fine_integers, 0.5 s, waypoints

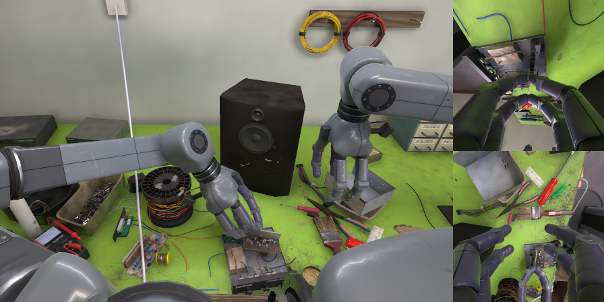R 519 -52 184, 0 0 -100, -99 -11 0, 62, tips 22 -41 176, 22 40 176, -22 40 176, -22 -40 176. L 479 138 81, -5 -52 -85, 100 -4 -4, 0, tips 22 7 174, 22 -8 175, -22 -6 175, -22 6 175. Camera 13 193 643, 81 0 -59, 1 -100 1
51876,-5177,18364,-23371,20987,-34,6160,2211,-4074,17629,2211,4006,17633,-2211,4006,17633,-2211,-4007,17633,47858,13797,8094,19574,18977,-5891,0,2209,683,17439,2211,-825,17469,-2211,-603,17467,-2211,605,17466

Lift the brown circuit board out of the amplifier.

51891,-5173,18407,-23369,20982,-38,6191,2211,-4153,17604,2211,4045,17639,-2211,4045,17639,-2211,-4046,17639,50864,8731,13207,18144,19192,-5894,0,2209,-593,16850,2211,1366,16379,-2211,1380,16381,-2211,-1379,16380
